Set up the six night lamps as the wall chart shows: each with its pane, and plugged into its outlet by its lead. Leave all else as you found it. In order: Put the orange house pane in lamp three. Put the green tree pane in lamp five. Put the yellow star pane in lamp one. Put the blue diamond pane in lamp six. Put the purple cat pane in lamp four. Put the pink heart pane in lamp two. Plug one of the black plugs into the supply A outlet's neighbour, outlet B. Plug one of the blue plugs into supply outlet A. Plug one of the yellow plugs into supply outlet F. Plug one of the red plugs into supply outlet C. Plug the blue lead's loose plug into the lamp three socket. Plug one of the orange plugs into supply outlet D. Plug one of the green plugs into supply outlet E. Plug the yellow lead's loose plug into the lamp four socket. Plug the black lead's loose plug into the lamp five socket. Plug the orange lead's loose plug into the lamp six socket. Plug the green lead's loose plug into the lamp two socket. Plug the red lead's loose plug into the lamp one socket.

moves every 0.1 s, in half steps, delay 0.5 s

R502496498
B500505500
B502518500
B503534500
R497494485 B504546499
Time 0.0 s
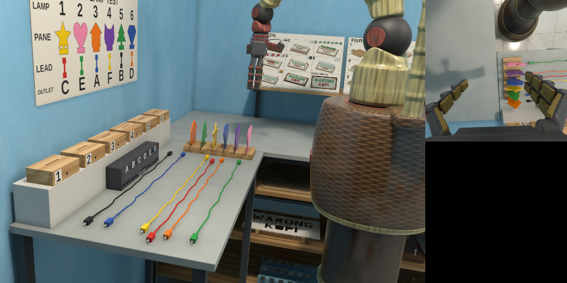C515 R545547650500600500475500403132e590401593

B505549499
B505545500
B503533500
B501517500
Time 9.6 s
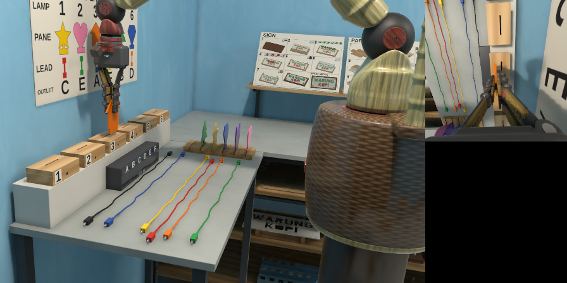C515 R427554549501600500403500524003e522437537

R498508502
R496514501
R498512502
R500504502
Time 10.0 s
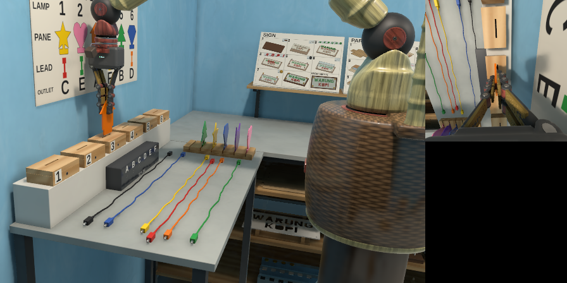C515 R425554548499600500403499524003e520440536

R502506502
R500508502
R500510502
R500512502
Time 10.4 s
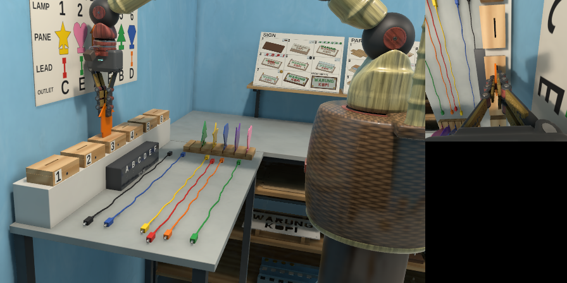C515 R423557548500600500403500524003e519442536

R502512502
R504502503
R506502501
R506508501
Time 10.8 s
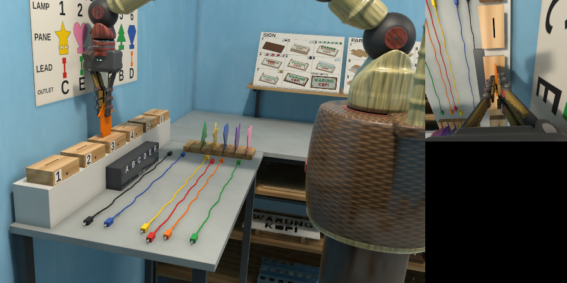C515 R423557549500600500403500524003e518443536

hold
hold
R504504503498500500516
R504498503
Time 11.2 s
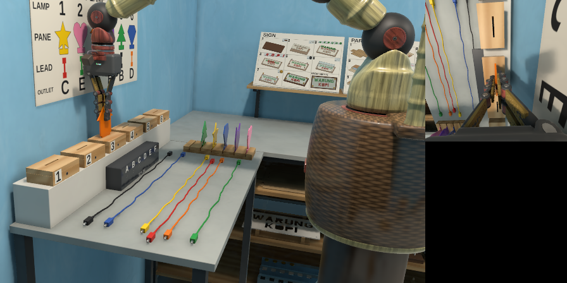C515 R423560549500600500403500524003e518445537

R504498501500500500500
hold
hold
hold
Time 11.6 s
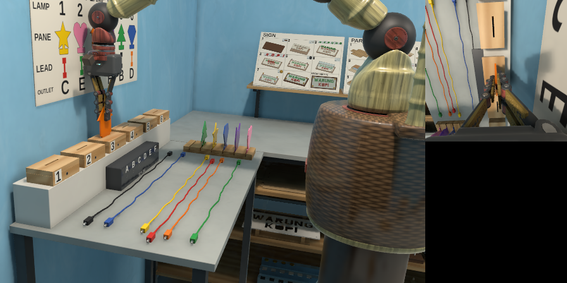C515 R423560548500600500403499524003e517445536

hold
R504494503
hold
hold
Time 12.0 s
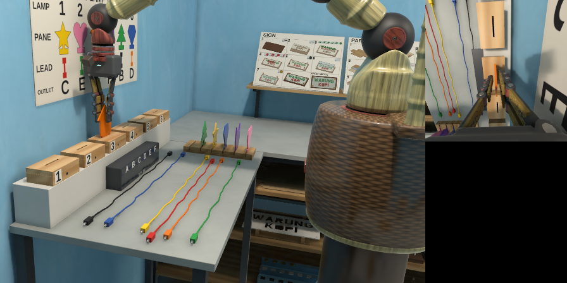C515 R422560548500600500403500524019e517445536

hold
hold
hold
R505496503
R505496505
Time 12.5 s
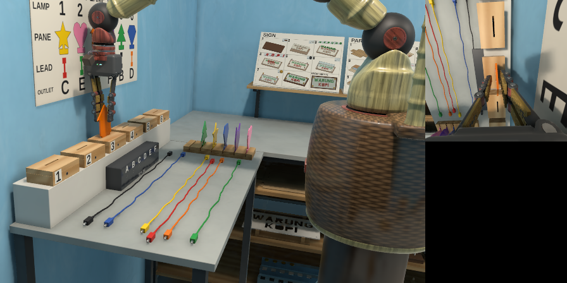C515 R423560549500600500403500524022e518444536

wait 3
R504468509
R511438518
R523416529500500502500
R542422533
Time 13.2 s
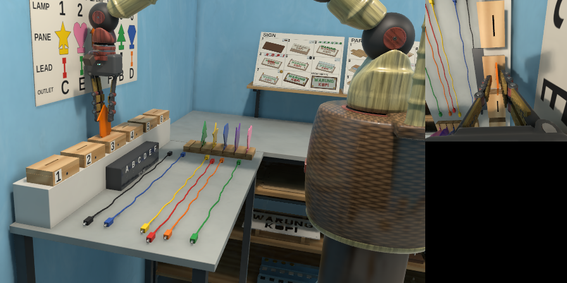C515 R423560549500600500403500524022e518444537

R568448536
R588482538
R592508551
R581514567
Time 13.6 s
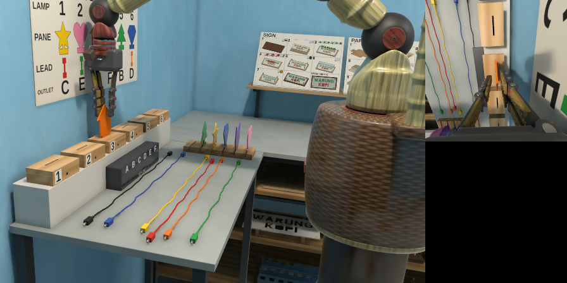C515 R423554551499600500403499524022e520441537

R572522580
R564526586
R562528588
R561526585
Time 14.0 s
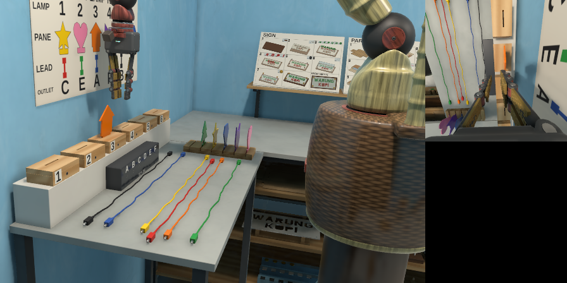C515 R436544557499600500403499524022e530427540

R561526585
R563526584
R561526585
R561526585
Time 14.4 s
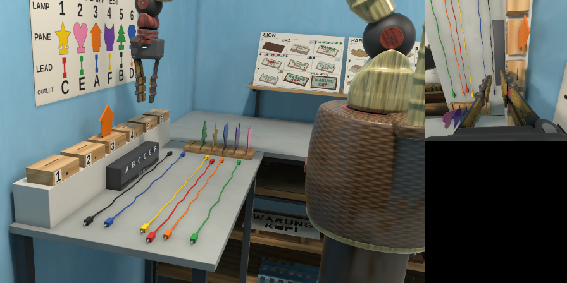C515 R452549573499600500403499524022e537422548

R561528585
R561526583
R561526583
R561526583
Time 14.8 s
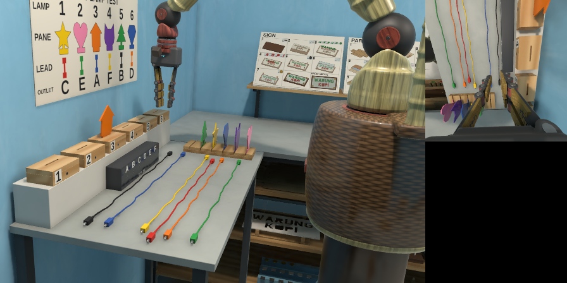C515 R464555591499600500403499524022e542422557

R559526583
R557526581
R553524574
R545518562
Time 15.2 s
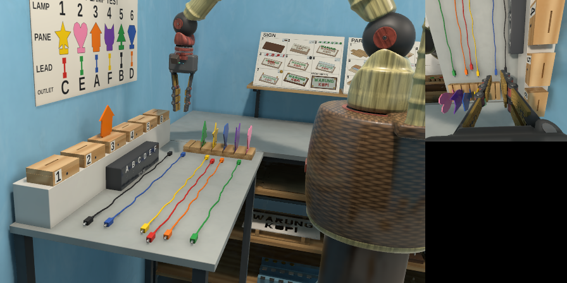C515 R479562611499600499403499524022e547424570

R533512541
R522504525
R510498510
hold
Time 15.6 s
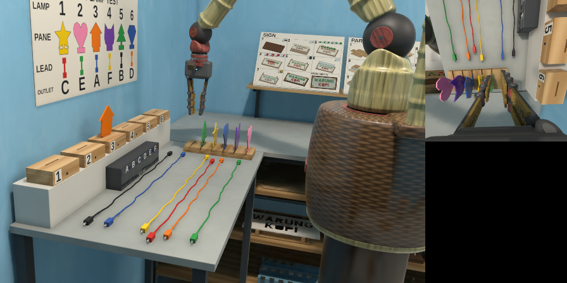C515 R490568627499600499403499524022e550427578

hold
hold
hold
R499496496
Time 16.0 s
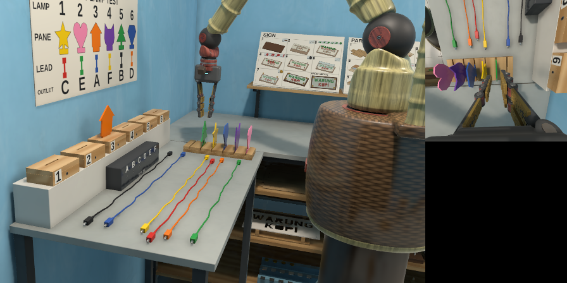C515 R498571637499600500403499524022e553430585

hold
hold
hold
R500518500500498500500
R498540502
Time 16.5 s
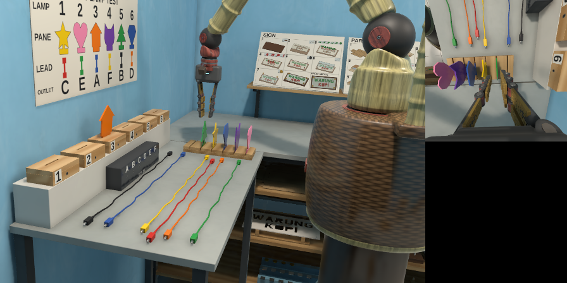C515 R498571637500600500403500524022e553430584

R498556500
R498556498502500500500
R503548496
R503536495
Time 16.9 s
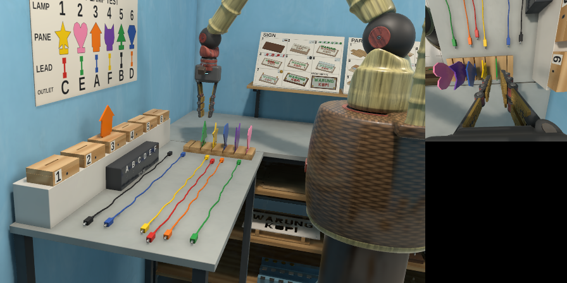C515 R497572637499600500403499524022e553431585

R503518496
hold
R502496498
R503496496500500500478
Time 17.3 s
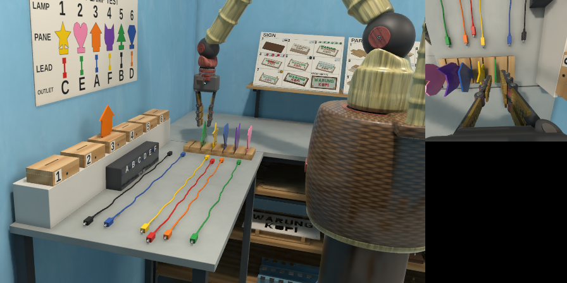C515 R496582638500600500403500523022e550437587

hold
R500496498
hold
hold
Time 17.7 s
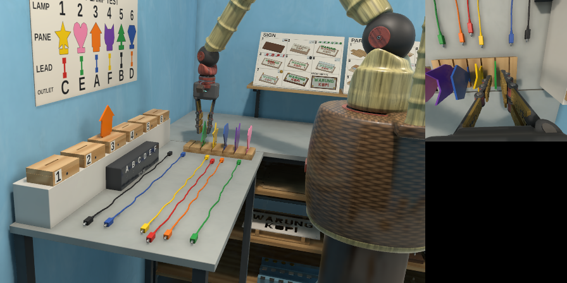C515 R496588638500600501403500523022e548441588

hold
hold
hold
hold
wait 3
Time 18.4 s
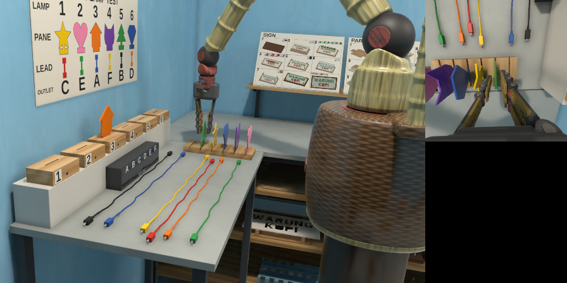C515 R496588638500600500403500523022e548441588

hold
hold
hold
hold
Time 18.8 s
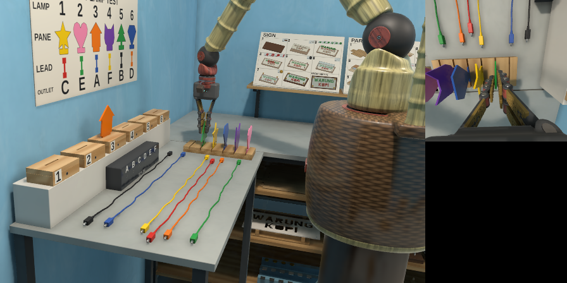C515 R496588638500600500403500523004e548441588

R499470496
R491442492
R467426483
R441430468
R424432462500500500500
R420434460
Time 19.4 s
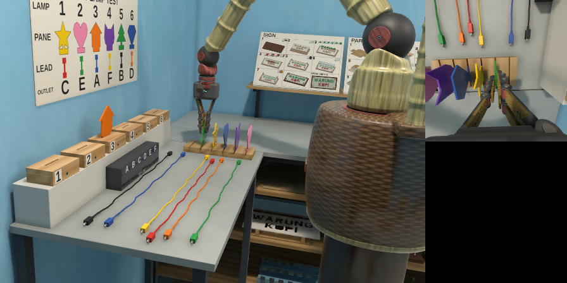C515 R497588637500600500403500523003e549440588

R422434460
R424432460
R424432462
R422436462
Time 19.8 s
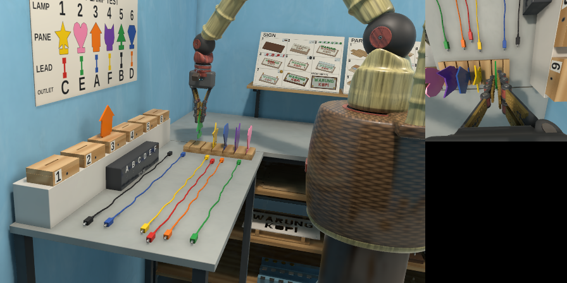C515 R490575634500600501403499523003e548434583

R420450462
R418466463
R419488468
R426504473
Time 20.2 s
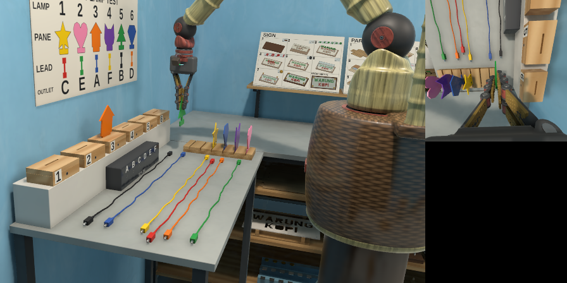C515 R473562627500600501403500523003e543431576

R437512477
R449510482
R474504489
R493498495
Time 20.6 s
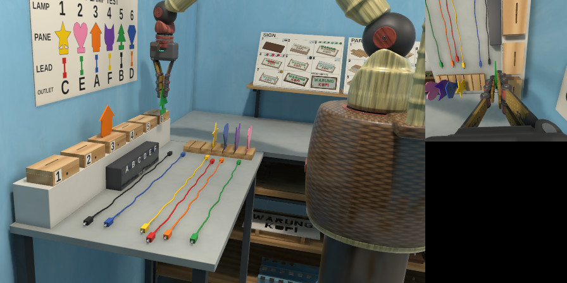C515 R453551619500600501403500523003e534436571

R502494498
hold
hold
hold
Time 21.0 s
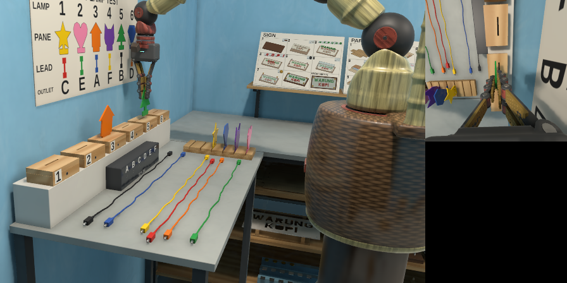C515 R441554615500600501403500523003e528444570

hold
R502498498
hold
hold
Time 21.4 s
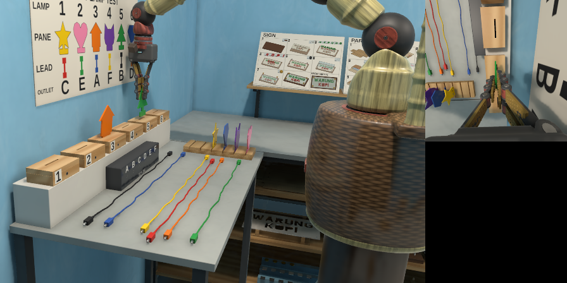C515 R440554614499600501403499523003e528445569

hold
R502504498
R504512499
R504514499
R502508498
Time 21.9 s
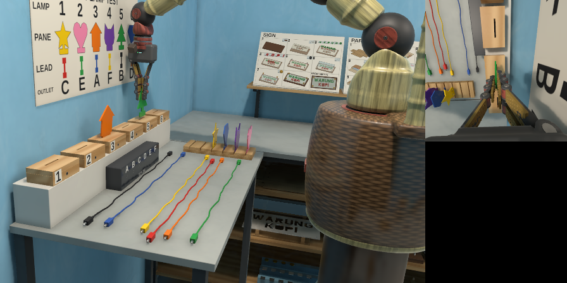C515 R439554615499600501403499523003e527445569

R500504498
R500506498
R498508498
R498510500
R500514498
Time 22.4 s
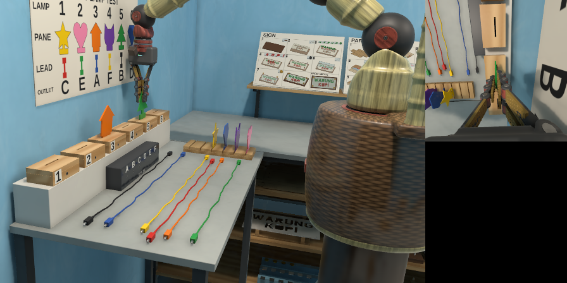C515 R440557615499600500403499523003e527446570

R502518498
R504518499
R504504499
R507506497
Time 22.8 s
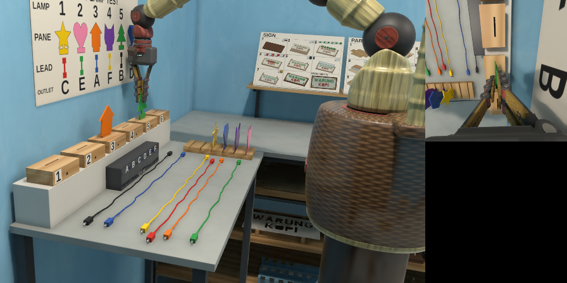C515 R439557615500600501403500523003e526447570

hold
hold
hold
R504502499500500500516
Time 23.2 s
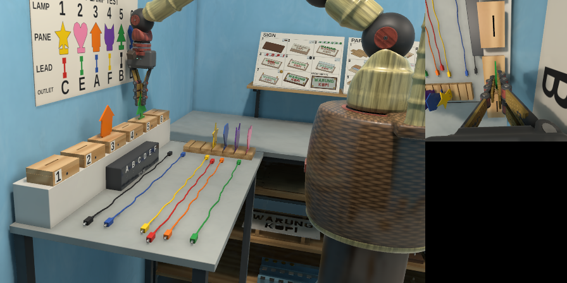C515 R439560615500600500403500523003e526449570

R504498499
hold
hold
hold
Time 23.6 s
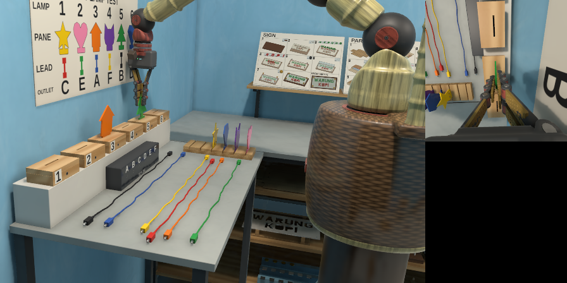C515 R439560615499600501403499523003e526448570

hold
hold
hold
hold
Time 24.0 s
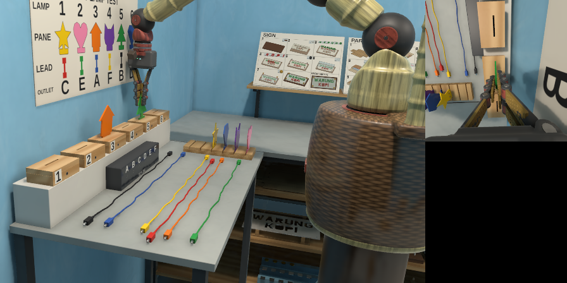C515 R439560615499600501403499523004e526448570

hold
hold
hold
R505494497
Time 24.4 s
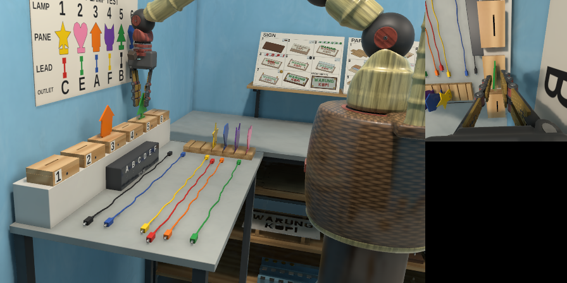C515 R439560615499600501403499523022e526448570

hold
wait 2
R504466503
R506436509
R522414514500500500500
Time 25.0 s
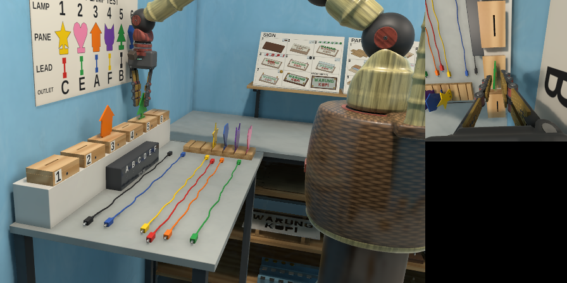C515 R439560615499600501403499523022e526448570

R546424513
R573452512
R595488513
R605520517
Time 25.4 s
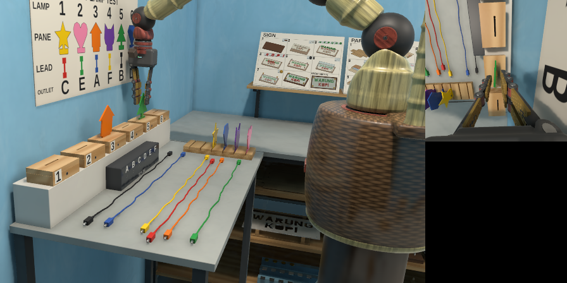C515 R439554616499600501403498523022e528444570

R601534524
R597544527
R592544528
R592544528
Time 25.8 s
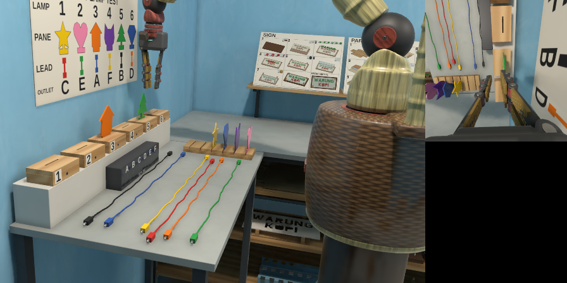C515 R451544618499600501403499523022e535434570

R595544527
R595546527
R593546527
R591544526
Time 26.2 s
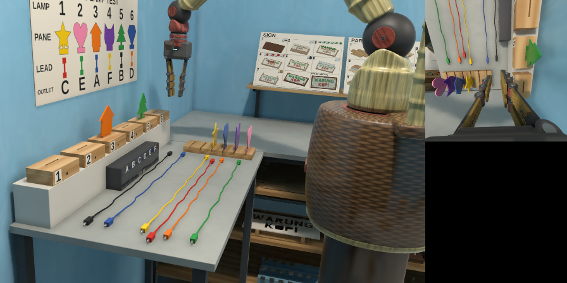C515 R471552623499600500403499523022e545426572

R583540525
R564530517
R543518511
R522506504
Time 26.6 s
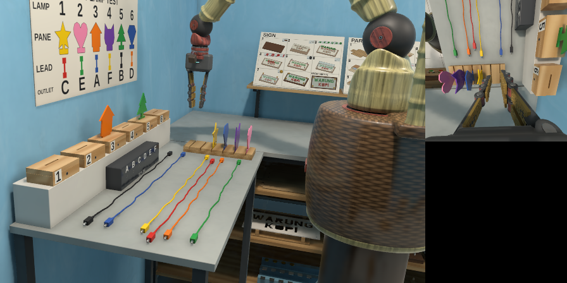C515 R491562629499600500403499523022e552424577

hold
hold
hold
hold
